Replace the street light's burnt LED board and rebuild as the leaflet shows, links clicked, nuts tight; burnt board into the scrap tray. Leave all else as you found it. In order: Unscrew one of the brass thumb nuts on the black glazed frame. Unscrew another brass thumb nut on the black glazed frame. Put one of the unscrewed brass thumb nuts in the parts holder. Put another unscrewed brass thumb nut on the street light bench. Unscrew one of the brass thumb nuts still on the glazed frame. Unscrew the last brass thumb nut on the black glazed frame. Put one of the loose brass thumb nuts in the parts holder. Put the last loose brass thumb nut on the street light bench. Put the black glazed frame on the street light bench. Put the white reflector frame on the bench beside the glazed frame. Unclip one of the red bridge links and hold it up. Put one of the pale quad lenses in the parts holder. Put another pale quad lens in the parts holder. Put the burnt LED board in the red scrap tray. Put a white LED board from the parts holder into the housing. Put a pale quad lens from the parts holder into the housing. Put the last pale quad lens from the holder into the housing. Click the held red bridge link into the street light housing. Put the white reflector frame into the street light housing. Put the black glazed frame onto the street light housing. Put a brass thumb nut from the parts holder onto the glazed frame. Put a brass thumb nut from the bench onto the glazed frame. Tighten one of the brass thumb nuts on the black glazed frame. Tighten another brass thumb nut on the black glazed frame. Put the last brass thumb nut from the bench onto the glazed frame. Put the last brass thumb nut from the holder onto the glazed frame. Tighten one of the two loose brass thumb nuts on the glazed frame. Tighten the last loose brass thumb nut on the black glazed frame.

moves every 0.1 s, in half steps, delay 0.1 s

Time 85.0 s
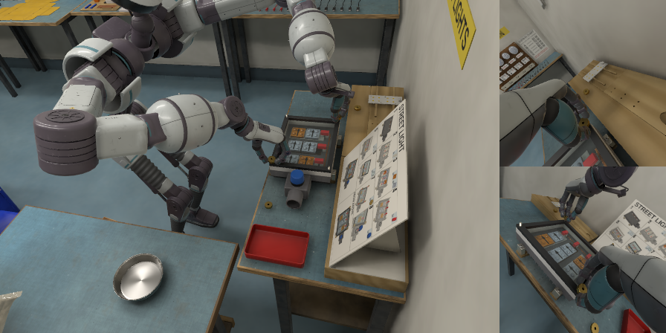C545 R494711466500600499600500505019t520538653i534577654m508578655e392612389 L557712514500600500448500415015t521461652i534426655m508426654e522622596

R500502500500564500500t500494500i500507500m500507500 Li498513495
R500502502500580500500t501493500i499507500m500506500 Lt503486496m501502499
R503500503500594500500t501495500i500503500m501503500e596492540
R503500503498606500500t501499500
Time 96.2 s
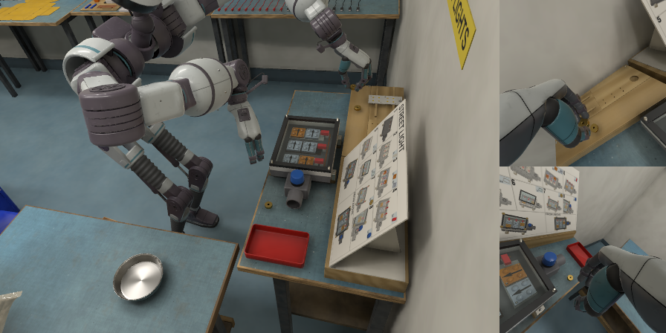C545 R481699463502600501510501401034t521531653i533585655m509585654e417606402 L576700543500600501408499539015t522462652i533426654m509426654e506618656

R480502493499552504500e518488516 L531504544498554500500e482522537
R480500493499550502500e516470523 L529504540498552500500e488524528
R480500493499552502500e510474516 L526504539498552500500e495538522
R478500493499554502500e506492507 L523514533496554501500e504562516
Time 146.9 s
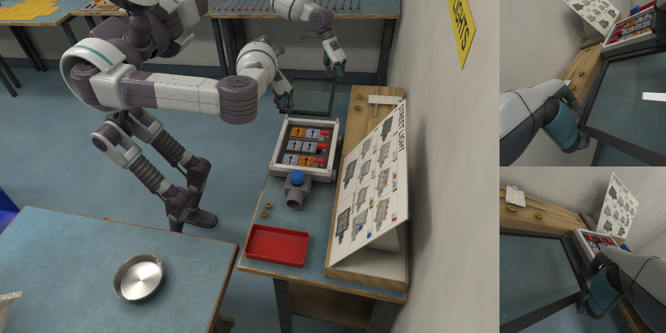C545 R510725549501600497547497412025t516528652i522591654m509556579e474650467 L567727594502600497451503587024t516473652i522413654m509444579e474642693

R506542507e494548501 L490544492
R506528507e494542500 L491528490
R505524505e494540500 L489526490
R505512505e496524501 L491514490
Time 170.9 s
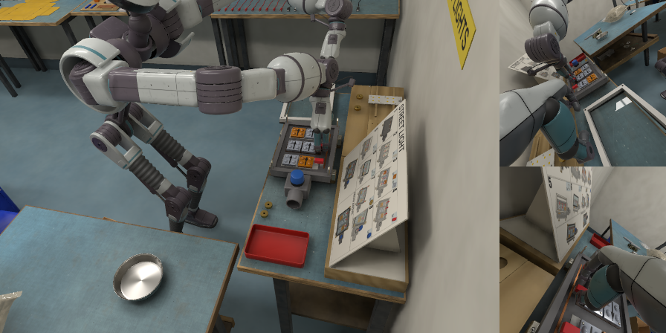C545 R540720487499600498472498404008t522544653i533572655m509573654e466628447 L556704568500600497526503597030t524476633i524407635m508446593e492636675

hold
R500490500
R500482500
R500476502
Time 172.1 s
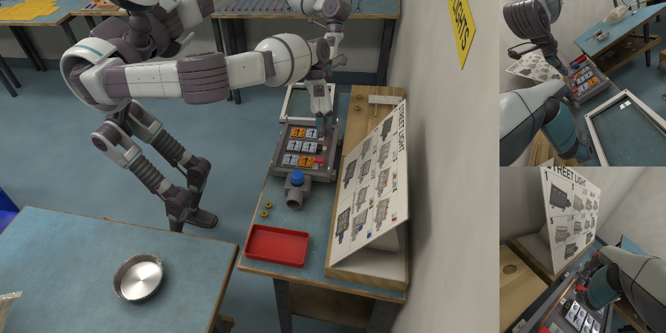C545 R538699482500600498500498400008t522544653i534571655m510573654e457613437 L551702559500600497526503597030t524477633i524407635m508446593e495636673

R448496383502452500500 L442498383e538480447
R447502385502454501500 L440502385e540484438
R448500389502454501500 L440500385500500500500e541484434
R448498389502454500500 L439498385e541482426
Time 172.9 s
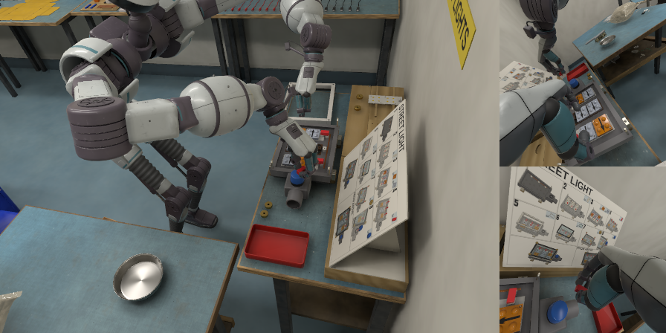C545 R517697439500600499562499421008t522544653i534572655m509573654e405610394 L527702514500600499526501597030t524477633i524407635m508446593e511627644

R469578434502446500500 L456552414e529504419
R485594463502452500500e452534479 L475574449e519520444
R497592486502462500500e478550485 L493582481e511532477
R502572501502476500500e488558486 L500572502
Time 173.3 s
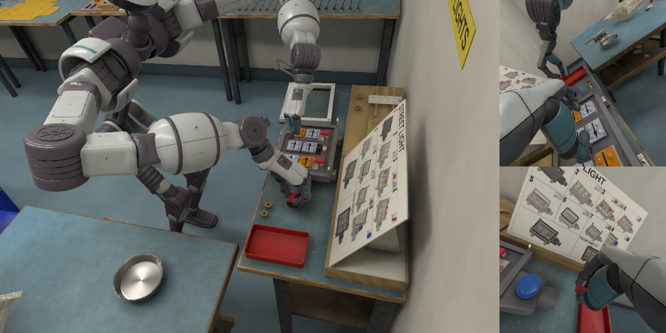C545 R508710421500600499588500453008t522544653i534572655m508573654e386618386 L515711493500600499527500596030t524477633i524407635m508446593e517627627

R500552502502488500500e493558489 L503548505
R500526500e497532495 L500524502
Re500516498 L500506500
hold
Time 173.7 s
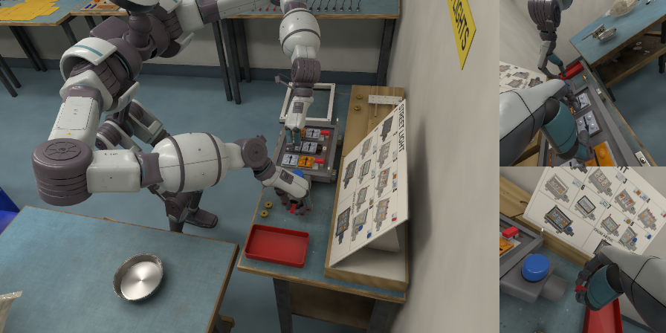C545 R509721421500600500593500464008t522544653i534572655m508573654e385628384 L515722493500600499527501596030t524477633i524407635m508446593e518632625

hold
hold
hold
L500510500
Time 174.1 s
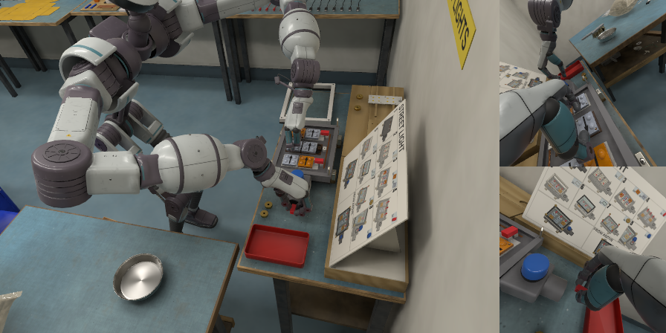C545 R508721421500600500593500464008t522544653i534572655m508573654e385629384 L515722494500600499527501596030t524477633i524407635m508446593e518632625

L500522500
L500526502
L502520501
L500510500
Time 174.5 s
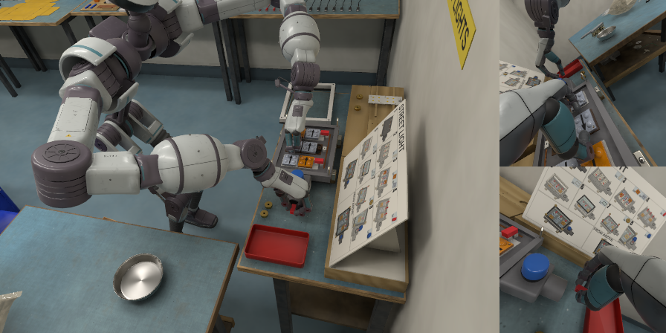C545 R508721421500600500593500464008t522544653i534572655m508573654e384629384 L515726494500600499527501596030t524477633i524407635m508446593e518634625

hold
hold
hold
Lt501498500i500502501
Lt501495500i501505501
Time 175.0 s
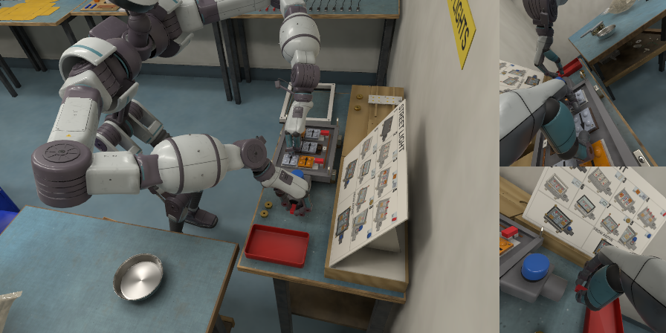C545 R508721421500600500593500464008t522544653i534572655m508573654e385629384 L515727494500600499527501596030t524477633i524407635m508446593e518635625

hold
Li500505500
L500504500t500499499i500501499
Lt500497499i500504499m500500499
Lt501494498i501506498m500501496
Lt501492498i501508497
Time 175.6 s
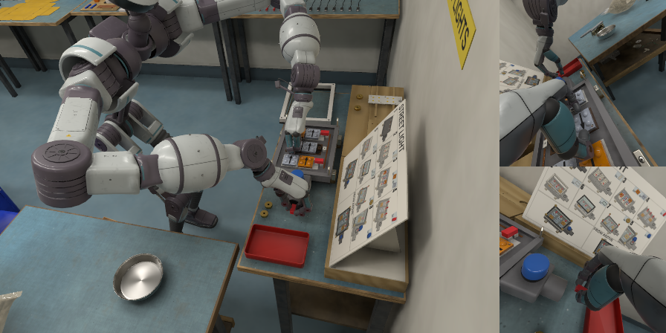C545 R508721421500600500593500464008t522544653i534572655m508573654e385629384 L515727494500600499527501596026t524475634i525411635m508446593e518635625

Lm500500496
Lm500500496
Lm500500496
Lm500500496
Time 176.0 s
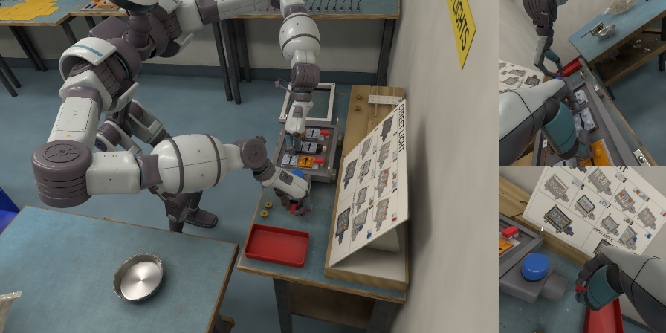C545 R508721421500600500593500464008t522544653i534572655m508573654e385629384 L515727494500600499527501596025t524474634i525411636m508446588e518635625

hold
L500502500m500500496
L500492500
L500480500m500500496
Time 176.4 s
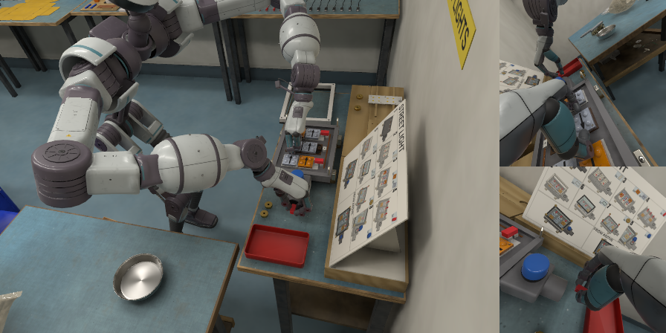C545 R508721421500600500593500464008t522544653i534572655m508573654e385629384 L515727494500600499527501596025t524474634i525411636m509446583e518635625

L500464500
L502450500m500499498e496476509
L513430501e494462510
L530418503
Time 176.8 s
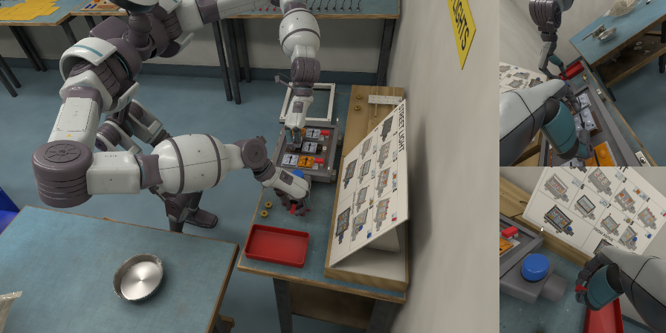C545 R509721421500600500593500464008t522544653i534572655m508573654e384629384 L515722494500600498527501596025t524474634i525411635m509446580e517632626

L571438505
L609478508e504520493
L630500511e508526482
L634502510e510528473
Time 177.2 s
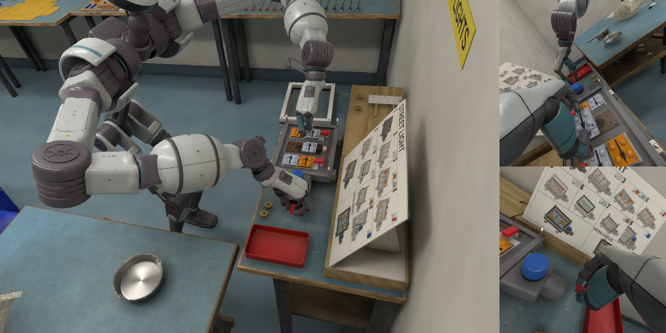C545 R508721421500600500593500464008t522544653i534572655m508573654e384629384 L526708494501600498527501596026t525474634i525411635m509445579e517630627

L632500510e510528467
L628504509e512526456
L618520510e511528452
L603540507e510536450
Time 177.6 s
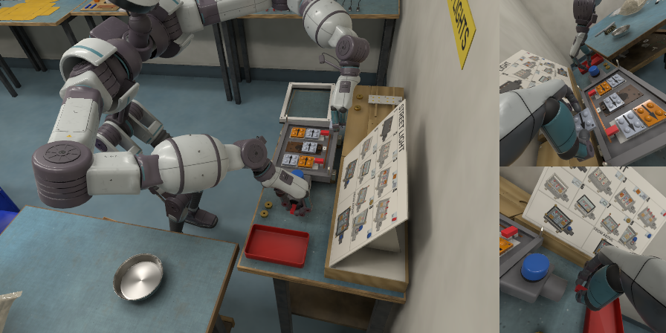C545 R509721421500600500593500464008t522544653i534572655m508573654e384629384 L554708496500600499527501596026t525474634i525411635m509445579e519636620

L563570505e507544463
L525584500501498498500e503544481
L502570500e500534494
L496548501e500522498
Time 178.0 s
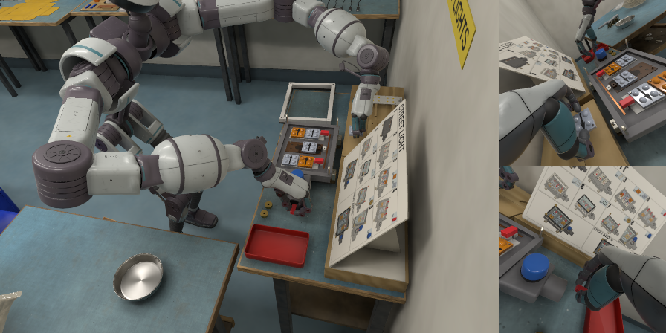C545 R509722421500600500593500464008t522544653i534572655m508573654e384629384 L571719497499600499527501596026t525474634i525411635m509445579e520645612

L498530500e500512498
L500526500
L502514500t499492497m500499500
L500506500
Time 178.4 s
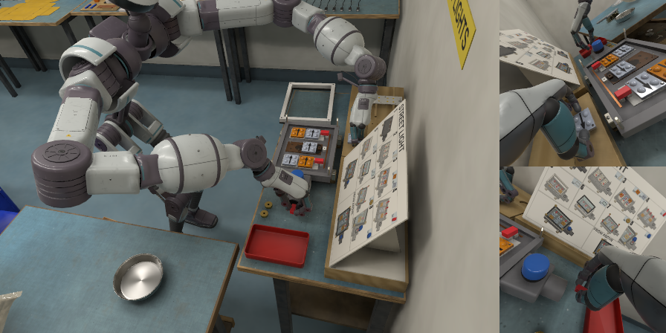C545 R508721421500600500593500464008t522544653i534572655m508573654e384629384 L571728498500600499526501597026t525474634i525411635m509445579e520649612

hold
hold
hold
Ri496484494m500489495
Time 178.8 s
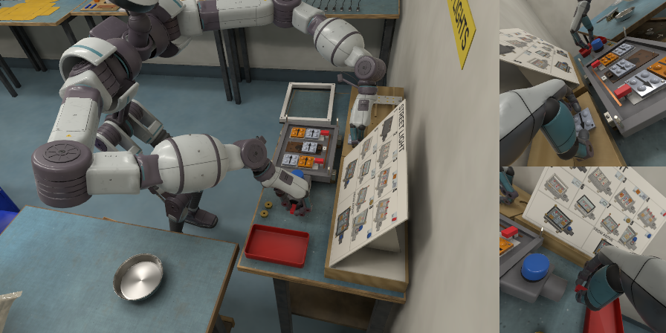C545 R508721421500600500593500464008t522544653i534572655m508573654e385629384 L571729497501600499526501597026t524474634i525410635m508444579e520649612

Lt500496499i501504499
Lt501500500i500501500
Lt500501500i500499500
hold
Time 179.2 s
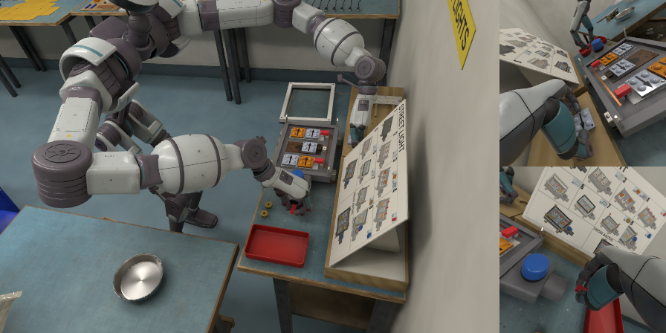C545 R508721421500600500593500464008t522544653i533572655m509572654e385629384 L571729497501600499526501597026t524474634i525410636m508444579e520649612

Lt500502500i500498500
Lt500502500i500497500m500501505
Lm500500507
Lm500500507
L500488500m500500507
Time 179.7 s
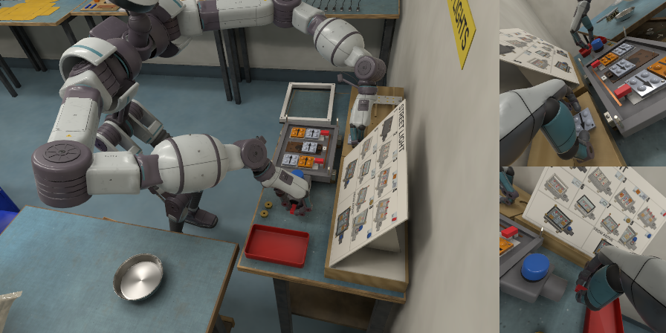C545 R508721421500600500593500464008t522544653i533572655m509572654e385629384 L571729497501600499526501597029t524476634i525408636m508445581e520649612

L500468500m500501506
L500440500m500501506
L498414500e500452508
L474410494e498444517
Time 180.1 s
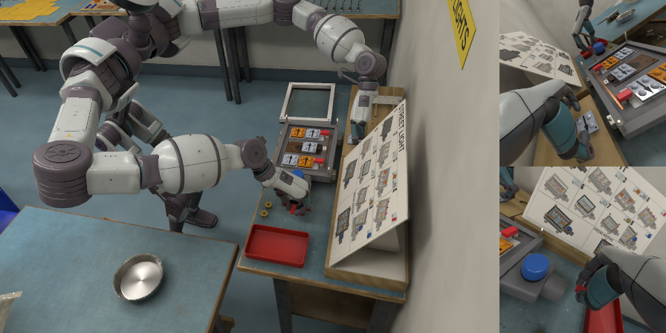C545 R509721421500600500593500464008t522544653i533572655m509572654e385629384 L571723497501600499526501597030t524477634i525407636m508446591e520646613

L433430486e495448528
L394464481e493466537
L379484477e491470537
R500502500498500500500 L371500477e494474524
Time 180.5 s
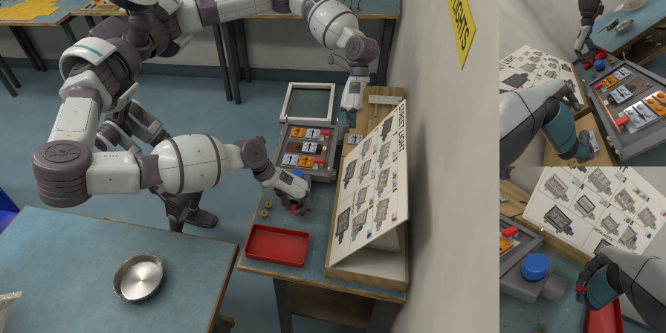C545 R508721421500600500593500464008t522544653i533572655m509572654e384629384 L562709496501600499526500597030t524477634i525407636m508446593e519636618

L370502475e494474518
R500500500 L392524480e498488507
L431556486e501510498
L466572494e504528493
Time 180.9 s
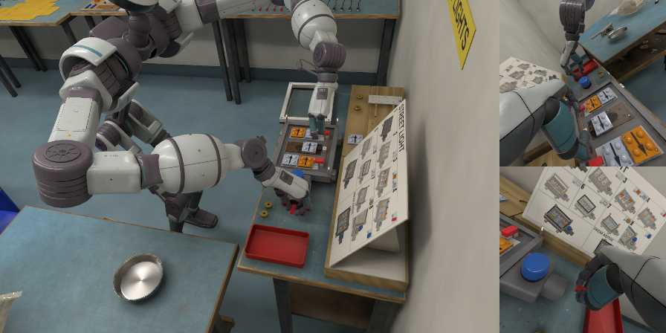C545 R508721421500600500593500464008t522544653i533572655m509572654e385629384 L535709491501600499526501597030t524477634i525407636m508446593e518631622

L489562499e504532493
L498538500e502518493
Le500508500
L500502500
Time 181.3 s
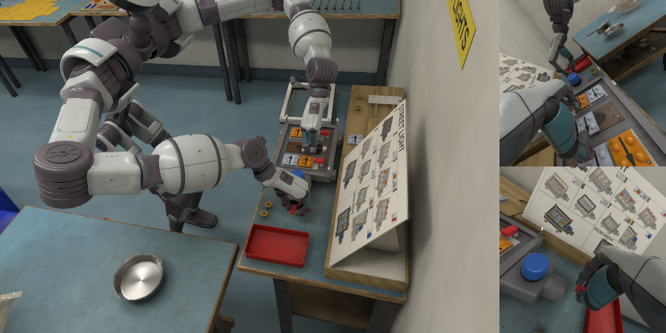C545 R509721421500600499593500464008t522544653i533572655m509572654e385629384 L529722490500600499526501597030t524477634i525407636m508446593e519635621

hold
hold
hold
L500512500
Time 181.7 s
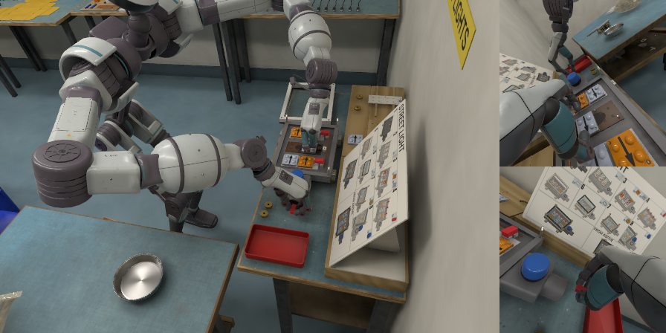C545 R508721421500600499593500464008t522544653i533572655m509572654e385629384 L529722490500600499526501597030t524477634i525407636m508446593e519636621

L500522502
L500526502
L500520500
hold
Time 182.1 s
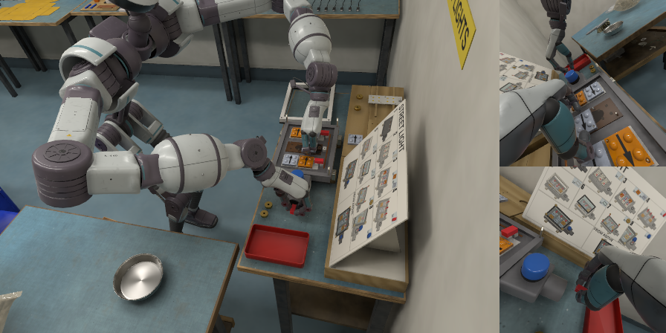C545 R508721421500600499593500464008t522544653i533572655m509572654e385629384 L529726490500600499526501597030t524477634i525407636m508446593e519638621

L500504500i500501499
hold
Lt500499499
Lt500498499i500502500
Lt500495500i500505501
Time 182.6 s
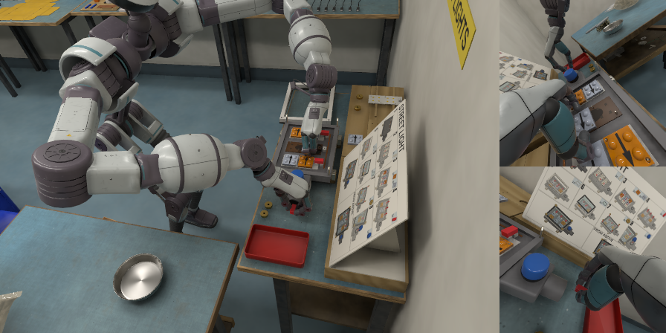C545 R508721421500600499593500464008t522544653i533572655m509572654e385629384 L529727490501600499526501597029t524476633i525408635m508446593e519638620

hold
Lt500496500i500505500
Lt500499499i500501499
Lt501496498i501504498m500500498
Lt501493498i501506497m500501496
Lt501493498i501508497
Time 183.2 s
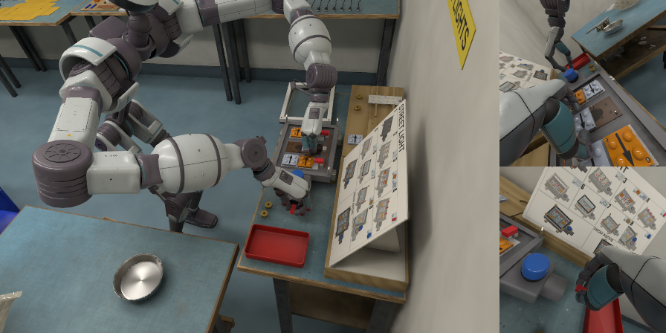C545 R508721421500600499593500464008t522544653i533572655m509572654e385629384 L529727490501600499526501597026t524474633i525410635m508446592e519638620

Lt500493498m500500496
Lm500500496
Lm500500496
Ri498485494 Lm500500496
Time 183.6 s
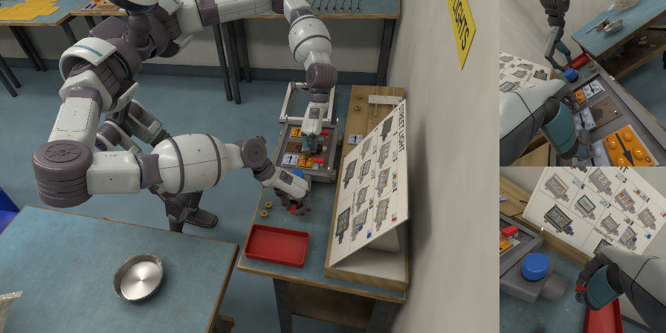C545 R508721421500600499593500464008t522544653i533572655m509572654e385629384 L529727490501600499526500597025t524474633i525410635m508446587e519638620

hold
L498502500m500500496
L500492500e500494500
L500480500m500500497e499488504
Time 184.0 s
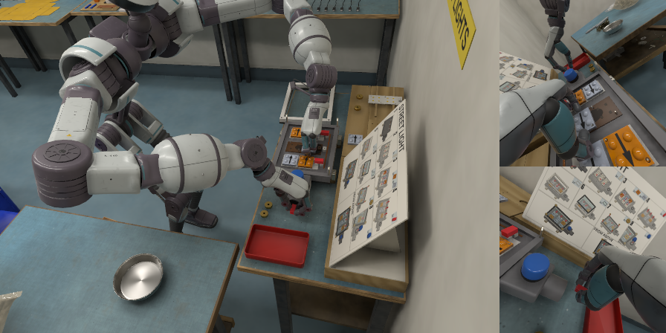C545 R508721421500600499593500464008t522544653i533572655m509572654e385629384 L529727490501600499526500597025t524474634i525410635m509446583e519638620

L500464500m500499498e498480507
L500450502e497474505
L510428506m500498498e495466512
L524420515500500502500e494470516
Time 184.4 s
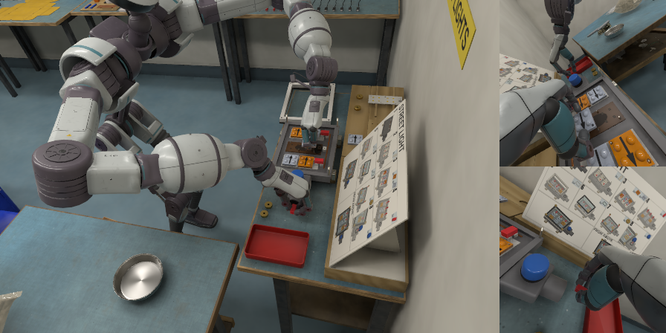C545 R509721421500600499593500464008t522544653i533572655m509572654e385629384 L529718490501600499526501597026t524474634i525410635m509445580e519634621

L560440535e494492524
L594476553e496514524
L613500565e497526521
L617500566e499524513
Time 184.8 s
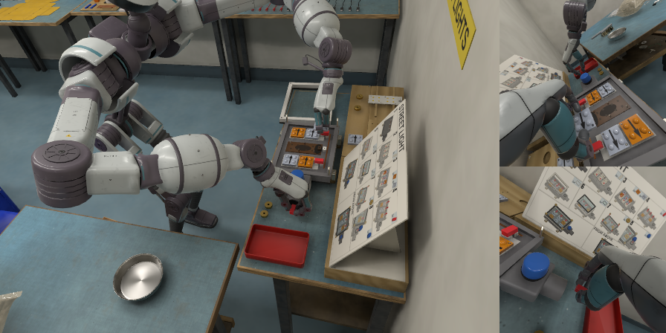C545 R508721421500600499593500464008t522544653i533572655m509572654e385629384 L543708498500600499526501597026t524474634i525410635m509444578e517632626

L613502565e500520506
L611502563e502522500
L601520559e504524491
L587546551
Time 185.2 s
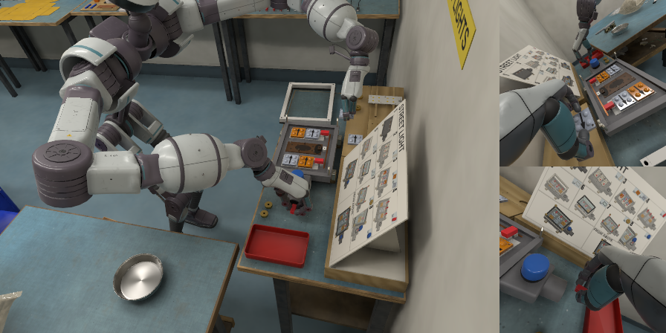C545 R508721421500600499593500464008t522544653i533572655m509572654e385629384 L568709511500600499526501597026t524474634i525410635m509444578e517637628

L554566528
L519586512e501540489
L500570500e500528494
L497544497e502516493
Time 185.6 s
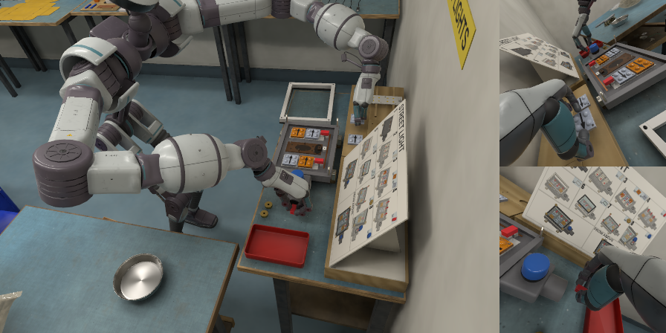C545 R509721421500600499593500464008t522544653i533572655m509572654e385629384 L577723517499600499526501597026t524474634i525410635m509444578e518645625

L498530499
L500524500
L500514500
hold
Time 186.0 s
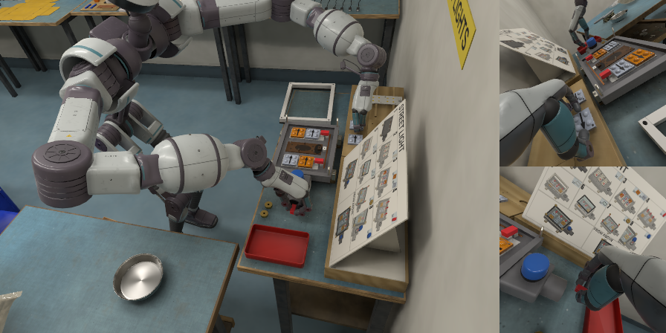C545 R508721421500600499593500464008t522544653i533572655m509572654e385629384 L577729517500600499526501597026t524474634i525410635m509444578e518649624

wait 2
Lt500496499i501504499
Lt500499500i500501500
Lt500501500i500499500
hold
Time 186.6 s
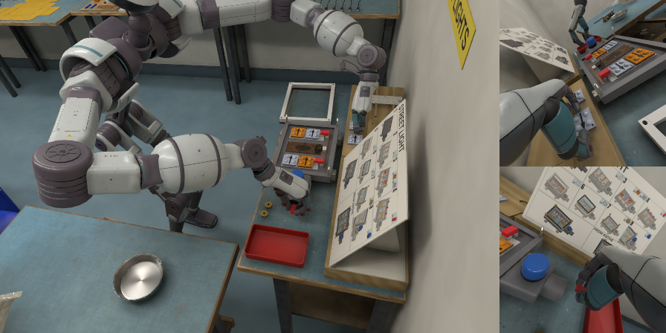C545 R508721421500600499593500464008t522544653i533572655m509572654e385629384 L577729517500600499526501597026t524474634i525410636m509444578e518649625

Lt500502500i500498500
Lt500502500i500498500m500501505
Lm500501507
Lm500500507
L500490500m500500508
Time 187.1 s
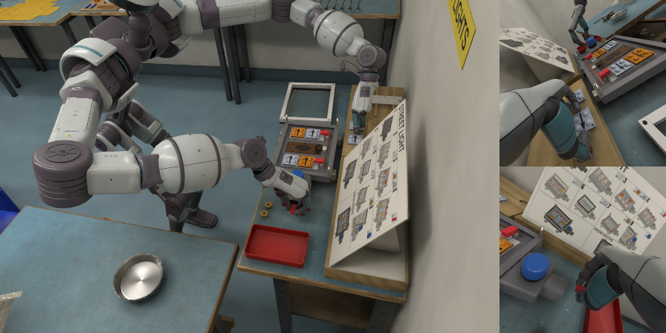C545 R508721421500600499593500464008t522544653i533572655m509572654e385629384 L577730517500600499526501597029t524476634i525408635m509445581e518649625

L500470500m500500507
L500446500m500501506
L500424500e500462506
L487418489e498452507
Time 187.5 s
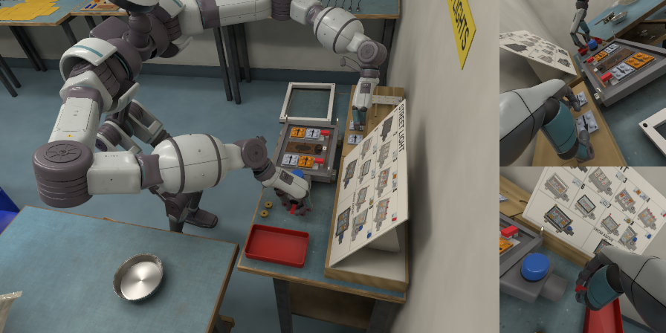C545 R509721421500600500593500464008t522544653i533572655m509572654e385629384 L577726517500600499526501597029t524477634i525408635m509445590e518647626

L461426468m500500501
L432452449
L414476435498502500500e500480500
L405494427e501478489
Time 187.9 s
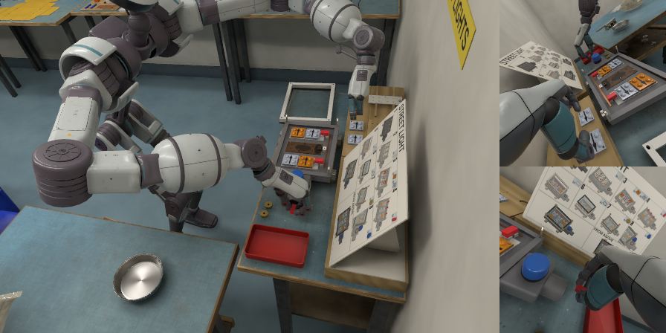C545 R508721421500600499593500464008t522544653i533572655m509572654e385628384 L571710513500600499526501597029t524477634i525408635m508446593e518638627

L403500425e502482485
L403500425e504482476
L402512430e505488472
L423520441e505494472
